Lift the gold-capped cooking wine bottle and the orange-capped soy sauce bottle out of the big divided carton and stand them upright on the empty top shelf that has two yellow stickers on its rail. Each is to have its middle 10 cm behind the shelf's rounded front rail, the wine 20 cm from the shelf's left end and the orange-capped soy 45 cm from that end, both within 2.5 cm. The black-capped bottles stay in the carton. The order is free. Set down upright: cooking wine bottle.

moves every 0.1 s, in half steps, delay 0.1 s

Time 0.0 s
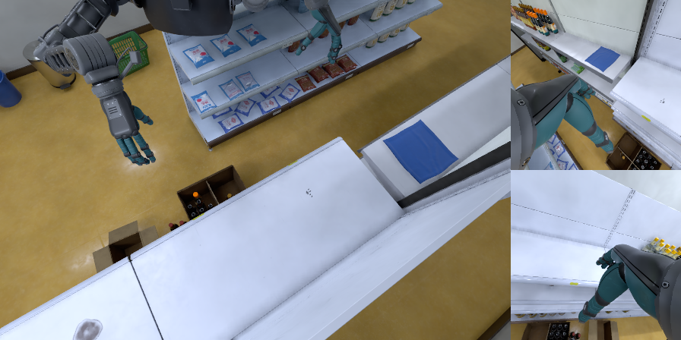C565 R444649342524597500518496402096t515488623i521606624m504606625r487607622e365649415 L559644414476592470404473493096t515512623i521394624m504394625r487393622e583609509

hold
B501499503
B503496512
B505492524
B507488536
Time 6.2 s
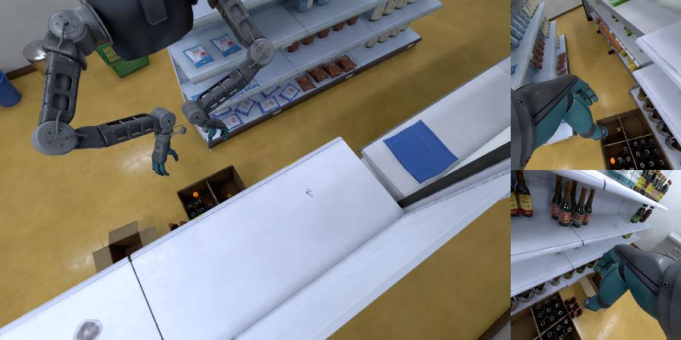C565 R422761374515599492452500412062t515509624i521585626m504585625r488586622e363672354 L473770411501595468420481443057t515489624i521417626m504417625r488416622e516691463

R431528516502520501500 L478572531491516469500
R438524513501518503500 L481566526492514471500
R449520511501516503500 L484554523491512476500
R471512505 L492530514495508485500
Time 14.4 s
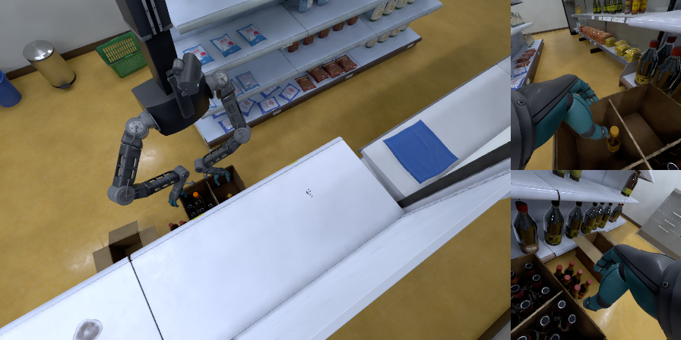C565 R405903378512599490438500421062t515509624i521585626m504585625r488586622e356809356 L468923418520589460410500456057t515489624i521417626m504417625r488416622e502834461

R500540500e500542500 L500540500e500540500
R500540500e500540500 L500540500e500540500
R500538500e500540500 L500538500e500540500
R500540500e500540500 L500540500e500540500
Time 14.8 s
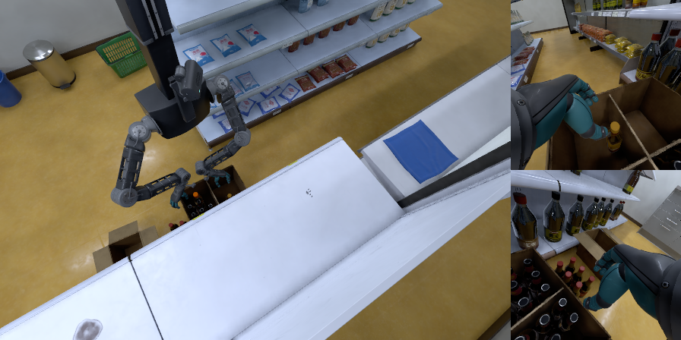C565 R405912378512599490438500421062t515509624i521585626m504585625r488586622e356817356 L468932418520589460410500456057t515489624i521417626m504417625r488416622e502843461

R500540500e500540500 L500540500e500540500
R500540500e500540500 L500540500e500540500
R500538500e500540500 L500538500e500540500
R500534500e498538499 L500534500e503538499
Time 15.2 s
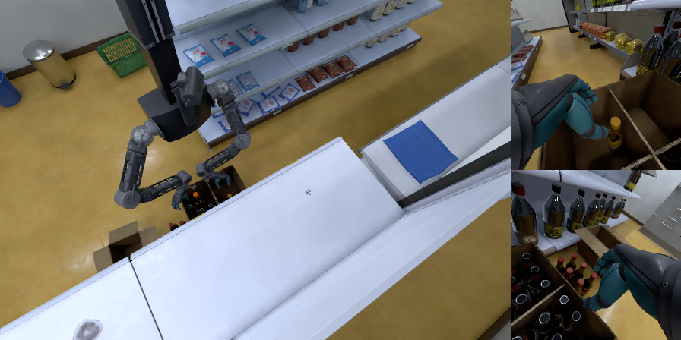C565 R405920378512599490438500421062t515509624i521585626m504585625r488586622e356826356 L468940418520589460410500456057t515489624i521417626m504417625r488416622e502852461

R500528500e496534500 L500526500e506536499
R500520500e497524498 L500518500e506524499
R500510500 L500512500e501512498
R500504500
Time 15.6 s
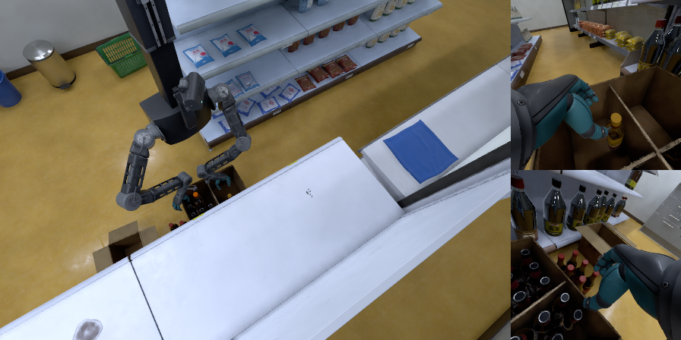C565 R405925378512599490438500421062t515509624i521585626m504585625r488586622e355831356 L468944418520589460410500456057t515489624i521417626m504417625r488416622e503857460

hold
L500502500
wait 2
L512518488
L526536474
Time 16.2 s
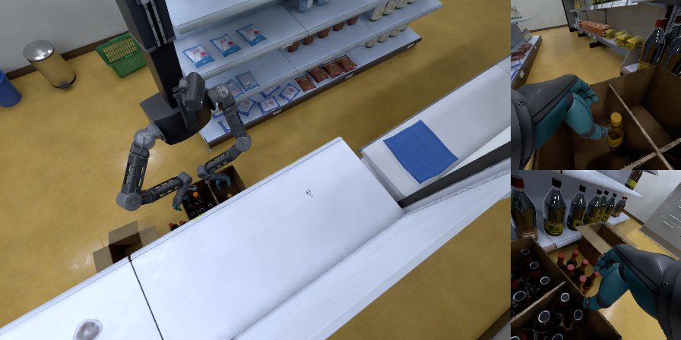C565 R405925378512599490438500421062t515509624i521585626m504585625r488586622e355831356 L468945418520589460410500456057t515489624i521417626m504417625r488416622e502857460

L534550464
L533558462498498499500e473522509
L527562467e467536522
L517560480t500494500i500505500m500505500r500505500e463540529
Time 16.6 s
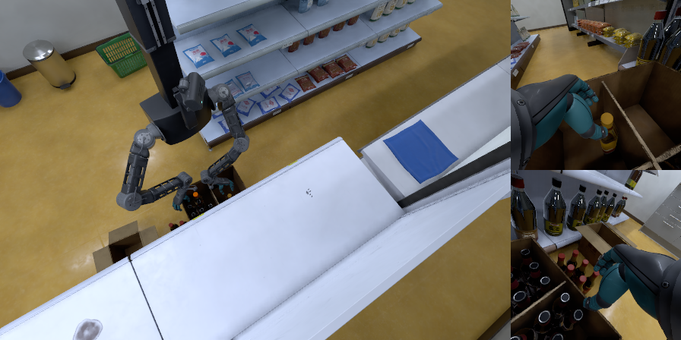C565 R405925378512599490438500421062t515509624i521585626m504585625r488586622e355831356 L476956410521589459411500455057t515489624i521417626m504417625r488416622e497862462

L509548489e464534527
L504536493i500505500m500505500r500505500e470526522
L503520495t500496500i500505500m500505500r500505500e485514512
Lt501496500i500503500m500501500e497504505
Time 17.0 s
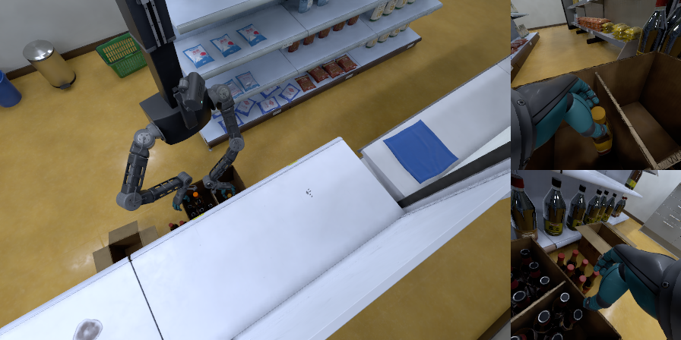C565 R405925378512599490438500421062t515509624i521585626m504585625r488586622e355832356 L477966408521589460411501455047t515484624i521422626m504422625r488421622e490868466

Lt500498500i500502500m500502500
Lt500495499i500504499m500502499
Lt500496500i500506500m500505500r500505500
Lm500505500
